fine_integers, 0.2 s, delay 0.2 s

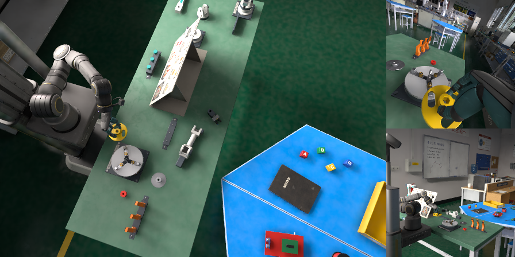R 344 6 127, 39 -8 -92, -19 -98 0, 15, tips 13 20 104, 13 57 105, 5 37 56. Base. Camera 786 -222 1212, -10 30 -95, 95 30 0
34419,616,12681,30255,-2823,6245,1456,1296,1978,10401,1268,5672,10521,535,3717,5614,0,0,0

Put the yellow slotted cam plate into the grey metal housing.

39723,-5515,12834,30575,-1168,6284,0,1312,2422,10327,1369,5265,10449,533,3725,5583,0,-3,0
